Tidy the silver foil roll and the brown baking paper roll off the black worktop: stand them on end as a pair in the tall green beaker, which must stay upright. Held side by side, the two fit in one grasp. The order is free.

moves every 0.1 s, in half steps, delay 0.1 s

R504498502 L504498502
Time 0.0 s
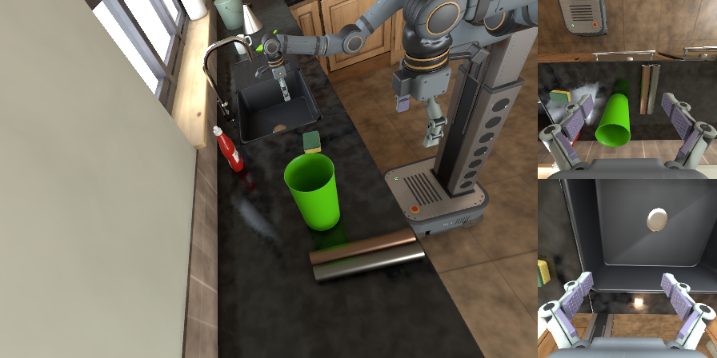C548 R470667515500600500486500599106e547634526 L550607360500600500514500401106e631553367

L501508497
L499524489
L495548475499502503500
L491570464500502504500
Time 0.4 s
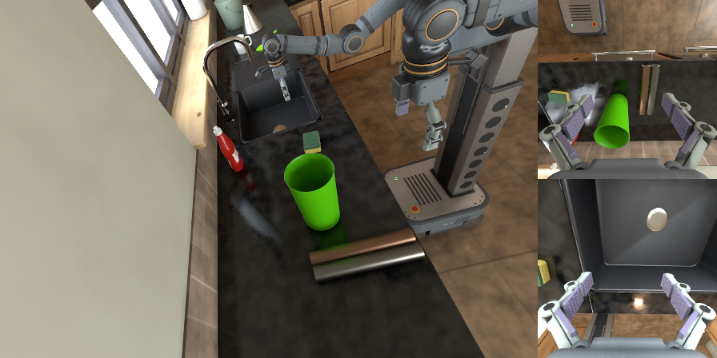C548 R470667516500600500486500599106e547634526 L549611358500600500513500401106e631557365

L490588455501502506500
L491596452
R501498502 L491600452499502505500
L491600452499502505500
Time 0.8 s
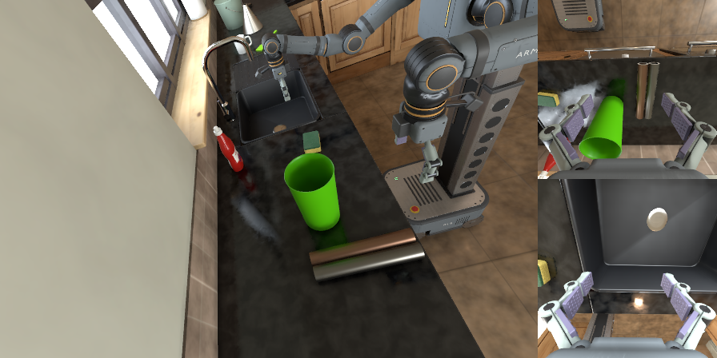C548 R470667515500600500486500599106e547634526 L547628349497600502512502401106e630573357

L494602453498500508500
L497602454497500506500
L498604455497500506500e499604487
L499606454497500506500
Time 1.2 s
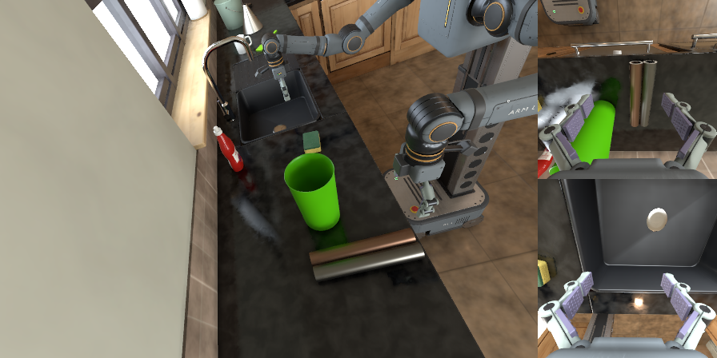C548 R470667515500600500486500599106e547634526 L545648340493600501511502401106e629592353

Re497496499 L499606462498500508500e500590500
L499606466495500507500
L500598475495500507500
L501584481
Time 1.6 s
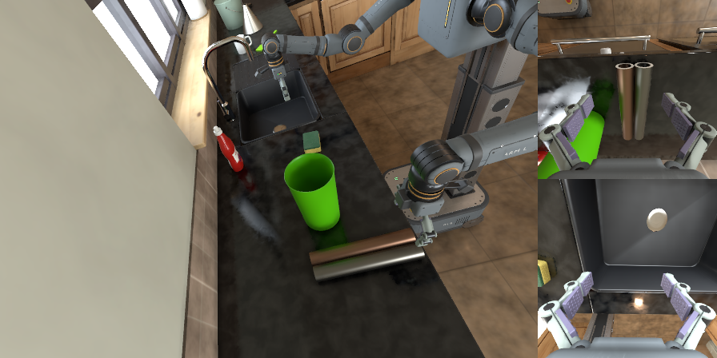C548 R470667515500600500486500599106e547634526 L543667333488599500511502401106e629609354

L502560487496498505500
L501536495
L503516498
hold
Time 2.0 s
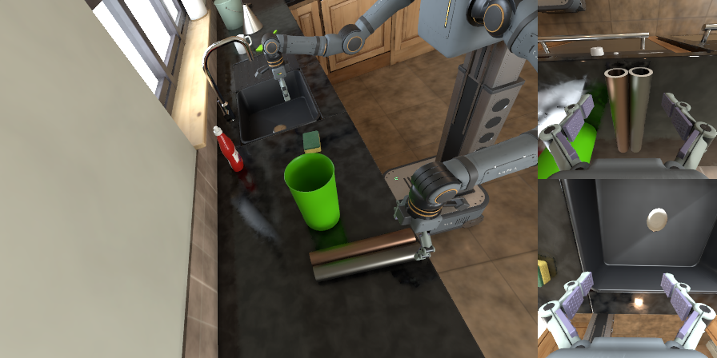C548 R470667515500600500486500599106e547634526 L543676331487599499512500401106e629616356

hold
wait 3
L507494505
L508494507
L508494507
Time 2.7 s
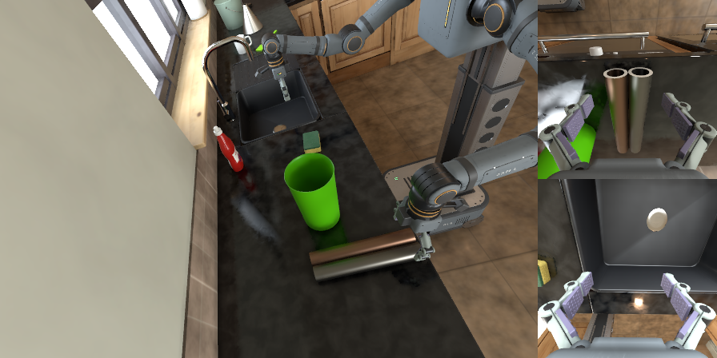C548 R470667515500600500486500599106e547634526 L543676331486599498512500401106e629615355

hold
hold
hold
L504514500
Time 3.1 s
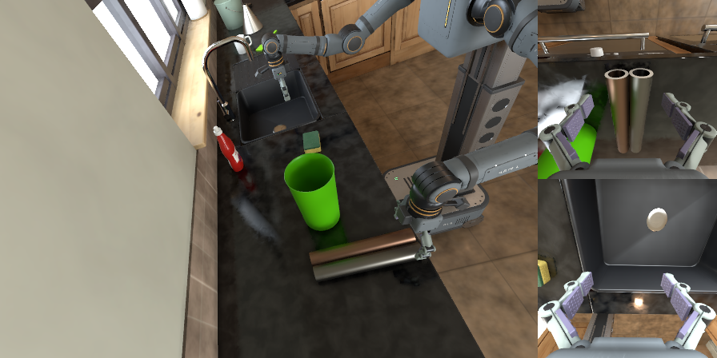C548 R470667515500600500486500599106e547634526 L544676331487599498512500401106e630614355

L504534500499502503500
L502552499
L499556498
L497548502500500500500
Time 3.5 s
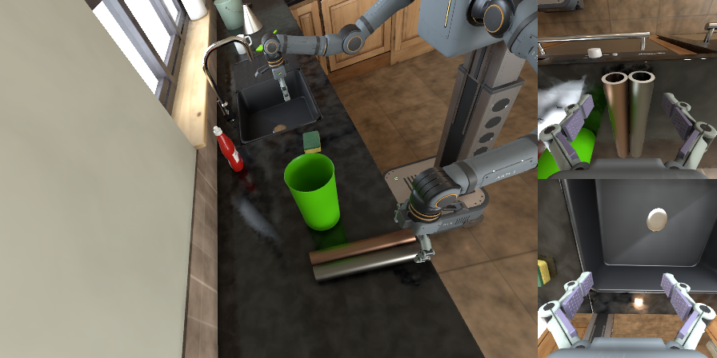C548 R470667515500600500486500599106e547634526 L543683331485599498511500401106e629622357

L498534504500500500473
L500518504
hold
L504500502
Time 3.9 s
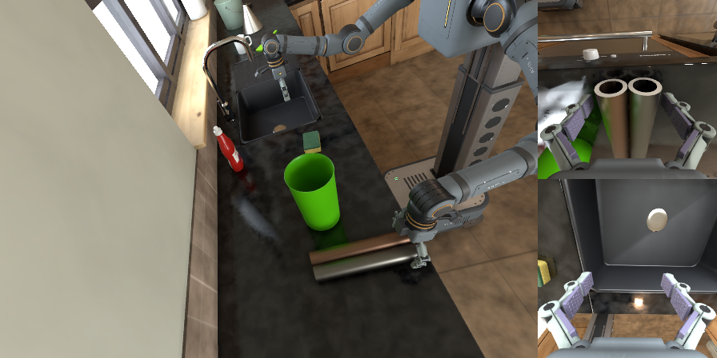C548 R470667515500600500486500599106e547634526 L542690331486599499511501401098e627628360

hold
L504500502
hold
hold
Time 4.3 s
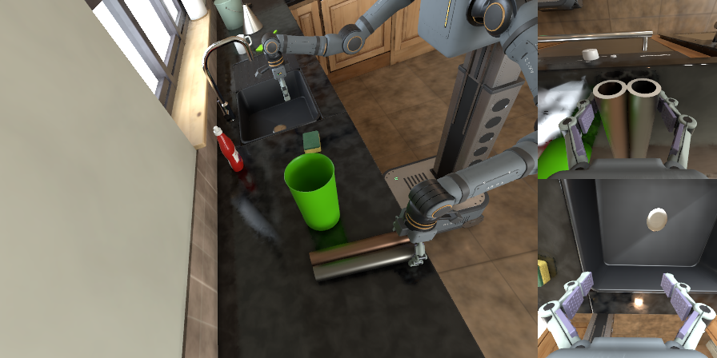C548 R470667515500600500486500599106e547634526 L542690331486599499511500401086e627628360

L504498500
L508492493498504497500
L513482486499508494500
L521468472500514488500
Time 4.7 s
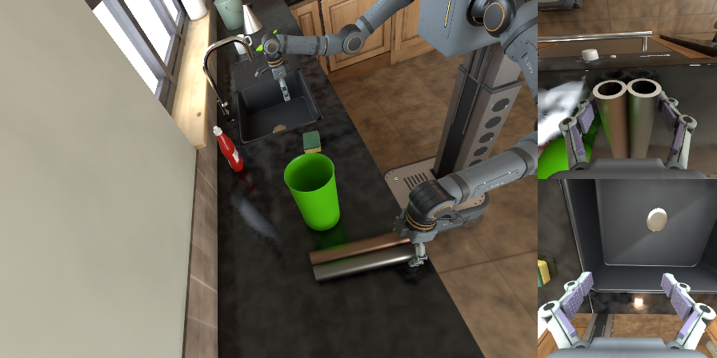C548 R470667515500600500486500599106e547634526 L543690330487599499510500400086e627628360

L529456458500520484500
L535442441498526480500
L540434429495532480500
L541428422495534480500
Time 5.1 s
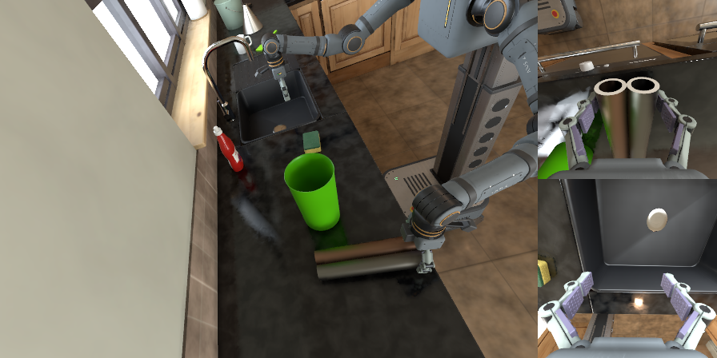C548 R470667515500600500486500599106e547634526 L548682321497600500496500400086e620627360

L541426419495536480500
L537422424494534478500
L533418428491532475500
L523414439489530476500
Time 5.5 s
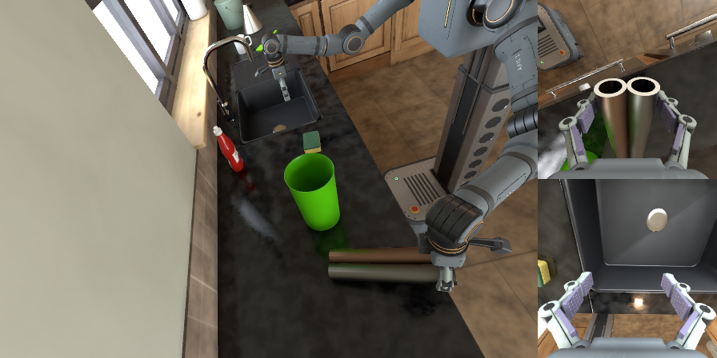C548 R470667515500600500486500599106e547634526 L555669306510599498473501404086e608624361

L514412448486528476500
L505412460485526474500
L498412471482524473500
L486414483481524471500
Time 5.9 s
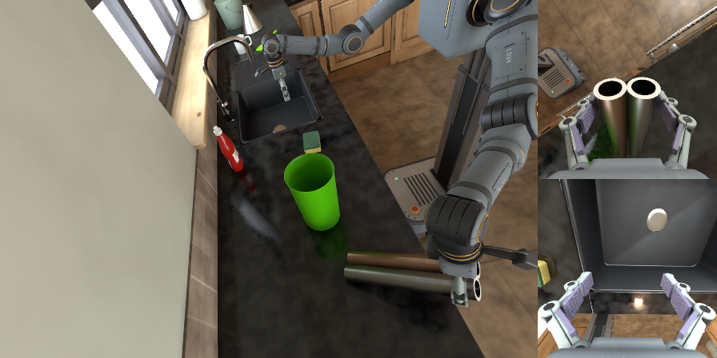C548 R470667515500600500486500599106e547634526 L557654296525596489456501410086e594616363

L478416494479524471500
L466422505478524469500
L459428517476522470500
L449438527476522470500
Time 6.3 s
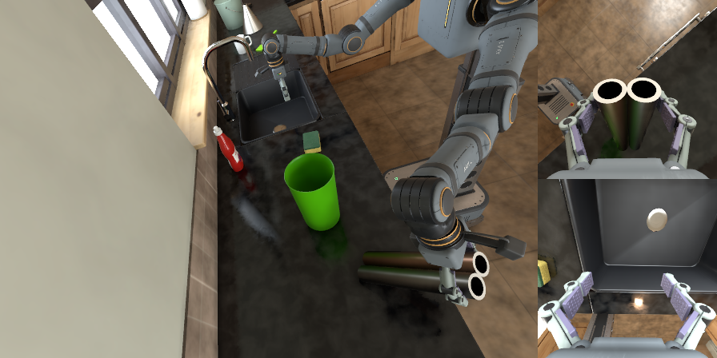C548 R470667515500600500486500599106e547634526 L552641294540588473443500418086e582610369

L444444534475522473500
L440452544475520473500
L436456550475520473500
L434458558473518474500
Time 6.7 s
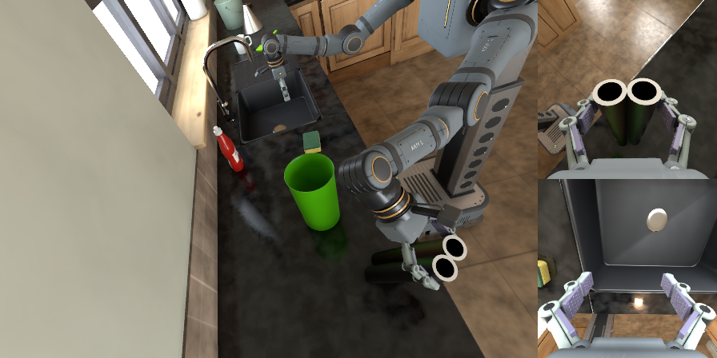C548 R470667515500600500486500599106e547634526 L541631300550574454433499426086e573610378

L434458563474518475500
L436452569475518477500
L438444572477520481500
L439428571480520486500
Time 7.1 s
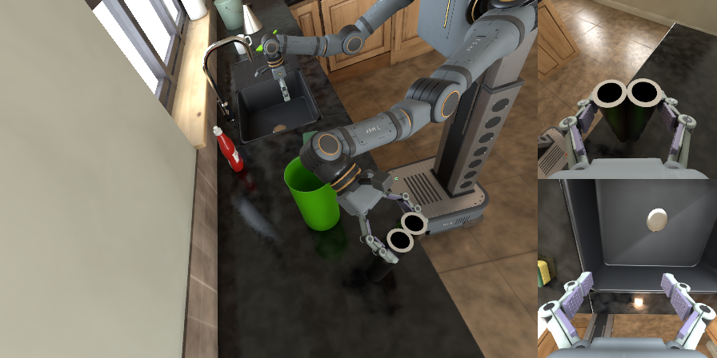C548 R470667515500600500486500599106e547635526 L528624311554556437424500434086e565612388

L445416566484520488500
L453402559489520493500
L461394552493520495500
L468388548495522499500
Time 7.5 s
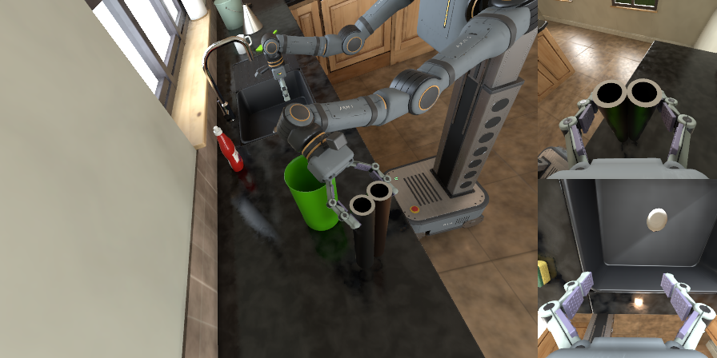C548 R470667515500600500486500599106e547635526 L517609322549546426416501445086e560608396

L471386546495522499500
L472388548495522499500
L471388551493522499500
L471392558493522499500
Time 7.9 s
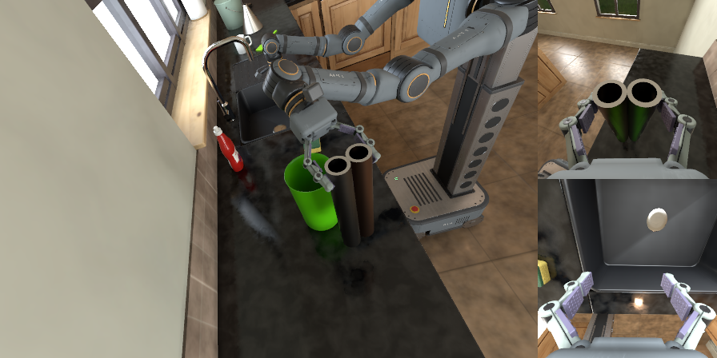C548 R470667515500600500486500599106e547635526 L510589330539543419410501457086e556601402

L469396563493524499500
L465404573495526499500
L462414579495528499500
L457432587498530501500
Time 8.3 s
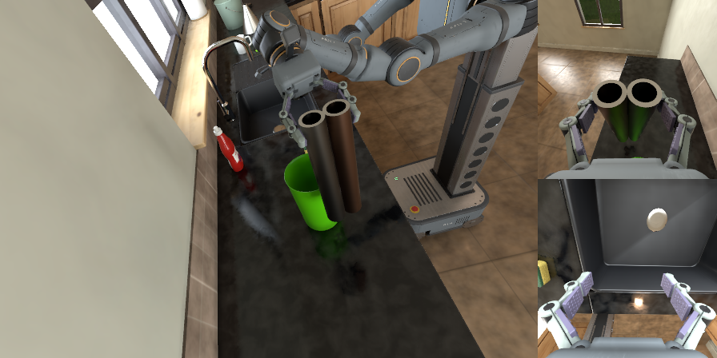C548 R470667515500600500486500599106e547635526 L503571342526540412404500472086e554593410

L454452588501532502500
L454472588505530501500
L457488582507528501500
L465494568507524501500
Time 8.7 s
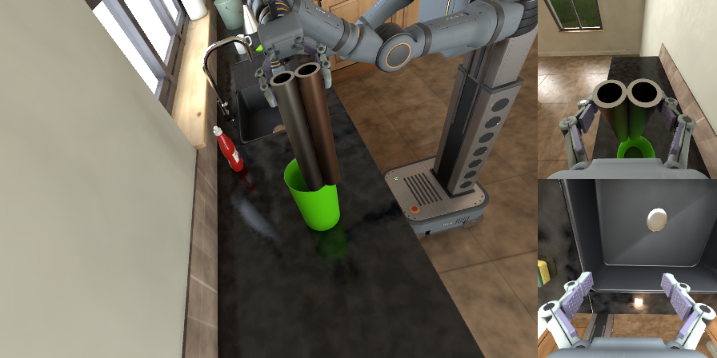C548 R470667515500600500486500599106e547635526 L494563358509542409400500491086e553590419

L474498552505520501500
L485498534503512501500
L493498520502508499500
L500496512
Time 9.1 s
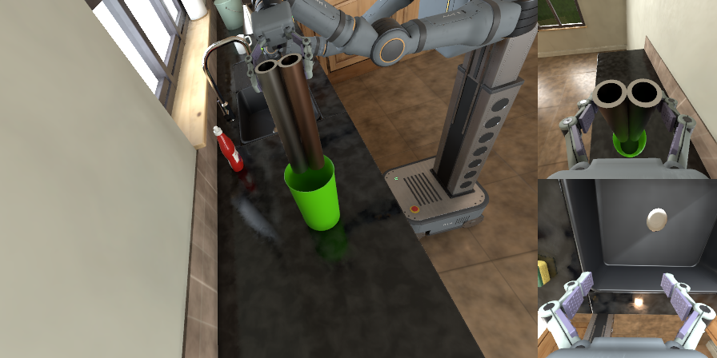C548 R470667516500600500486500599106e547635526 L489563367498544410400500502086e552590423

hold
hold
hold
hold
L506514499499498503500
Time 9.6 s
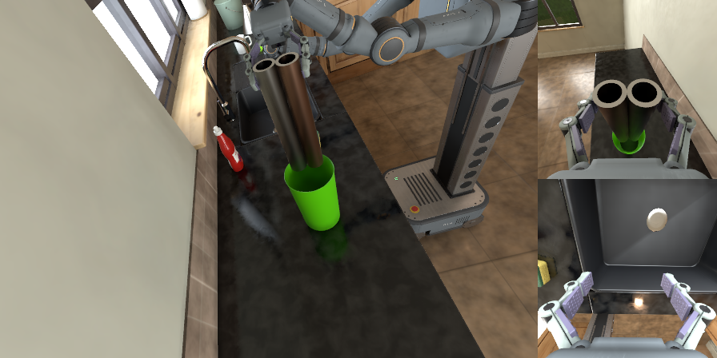C548 R470667515500600500486500599106e547635526 L488563367497545411400501503086e552590423

L506534494499496503500
L505560493498494501500
L505578493499492498500
L505596497500492500500
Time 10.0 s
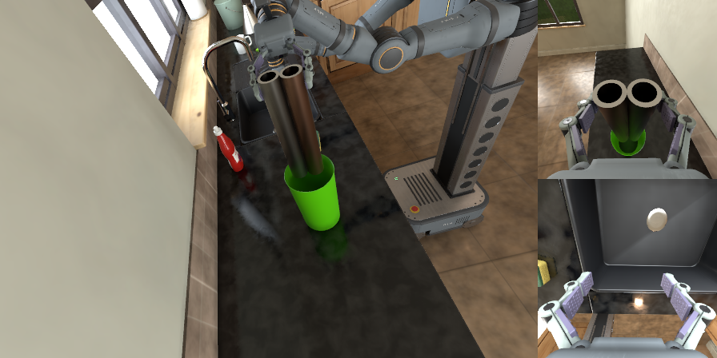C548 R470667515500600500486500599106e547635526 L488573366500544410400500500086e552599423

L506606499500492500500
L505614501500494500500
L506614503502494499500
L505614504502496499500
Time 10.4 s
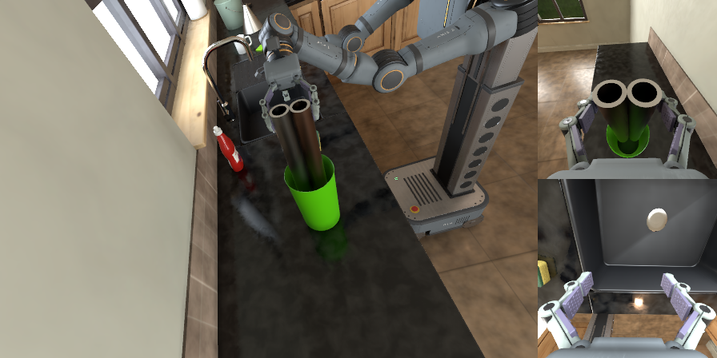C548 R470667515500600500486500599106e547635526 L489594366503544410400499496086e554615423

L504614502500496500500
L504612502
L505606504499498498500
L505590504
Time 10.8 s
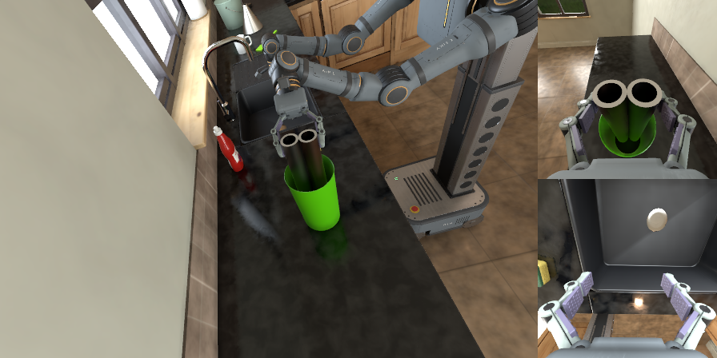C548 R470667515500600500486500599106e547635526 L489615366504544410400499495086e558628424

L505572504
L506546503
L505526501
L505510501
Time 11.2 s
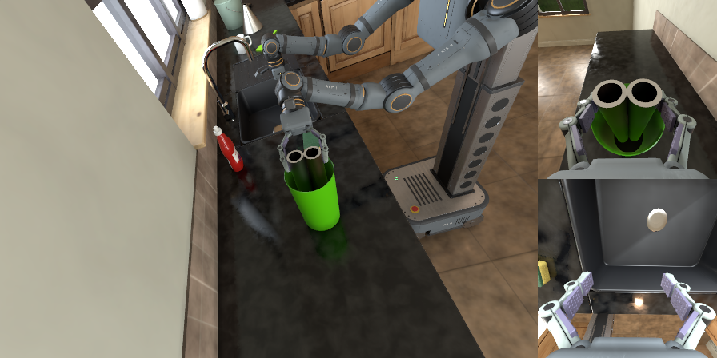C548 R470667515500600500486500599106e547635526 L489626366505544410400500495086e561633425

hold
hold
L504496502500500500520
hold
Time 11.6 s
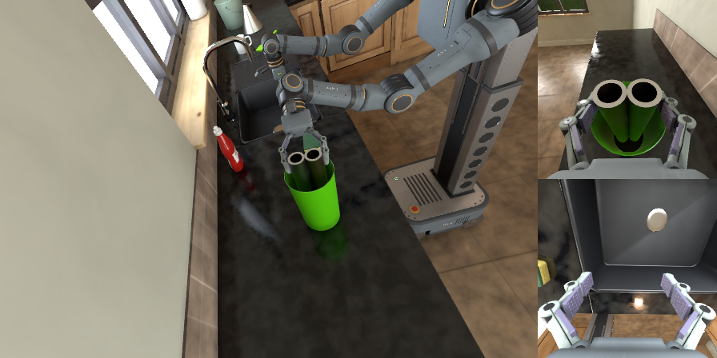C548 R470667516500600500486500599106e547635526 L489627366505544410400500494086e561634425

hold
hold
hold
hold
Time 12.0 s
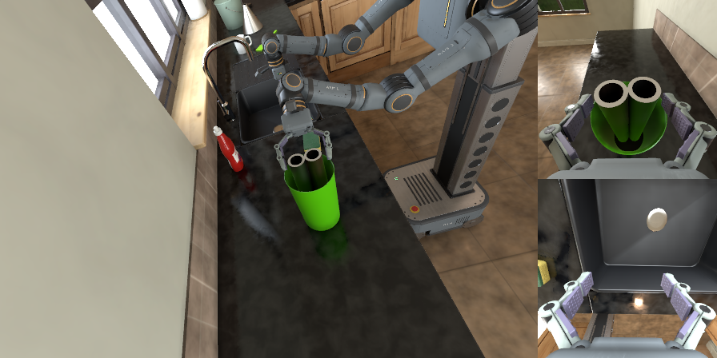C548 R470667516500600500486500599106e547634526 L489627366505544410400500494106e561633425

hold
hold
L503496501
L504488507
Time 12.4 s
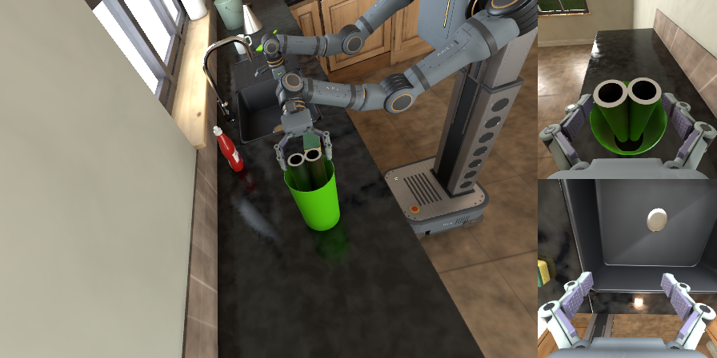C548 R470667516500600500486500599106e547634526 L489627366505544410400500494106e561633425

L503476514
L503456526
L503438537
L503424546
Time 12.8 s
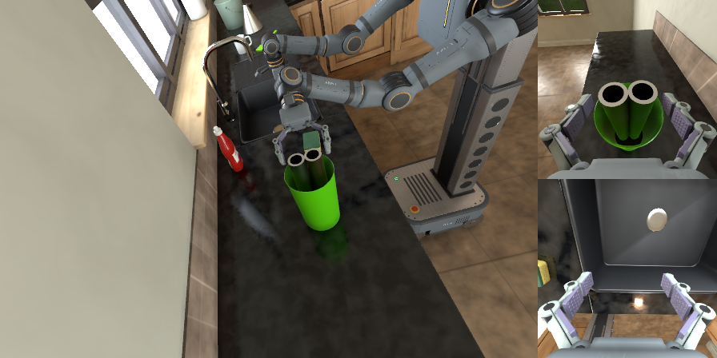C548 R470667515500600500486500599106e547634526 L489620370505544410400500495106e560631427

L504416548498500501500
L504416548
L504416548499500503500
L504426544499500503500
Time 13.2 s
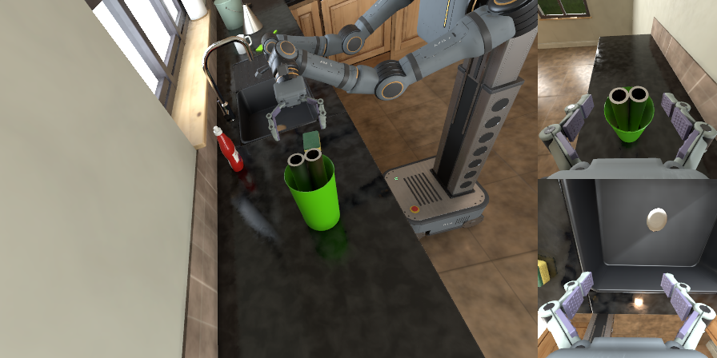C548 R470667516500600500486500599106e547634526 L489605379504543410400499495106e556623432

L504440535
L503462521
hold
hold
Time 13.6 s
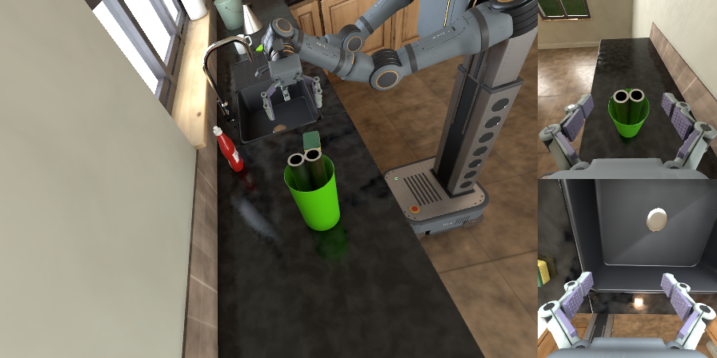C548 R470667516500600500486500599106e547634526 L489597384504543410400498495106e555617435

hold
hold
L504498500
L504498500
L503500498
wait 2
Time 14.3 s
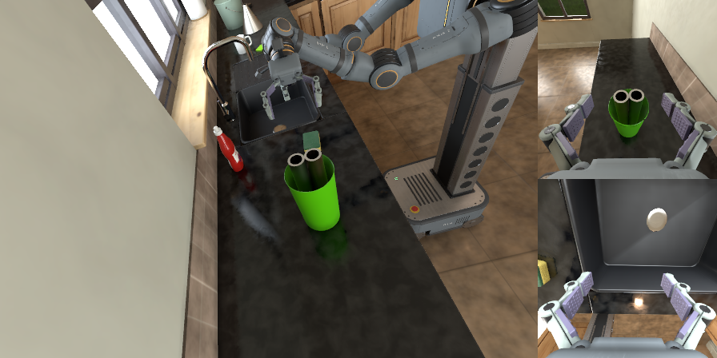C548 R470667516500600500486500599106e547634526 L489597384504543410400498495106e555618435

hold
hold
hold
hold
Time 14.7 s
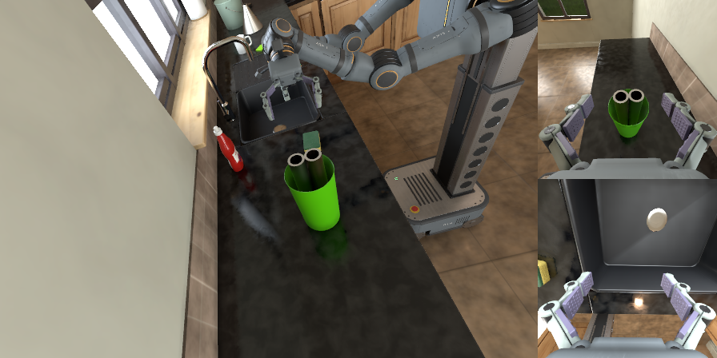C548 R470667516500600500486500599106e547634526 L489597384504543410400498495106e555618435

hold
hold
hold
hold
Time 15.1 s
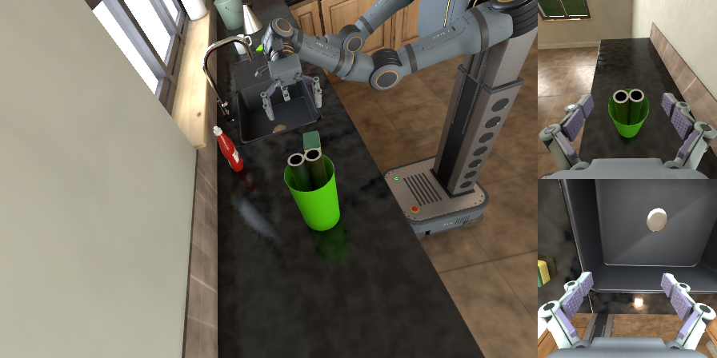C548 R470667516500600500486500599106e547634526 L489597384504543410400498495106e555618435

done
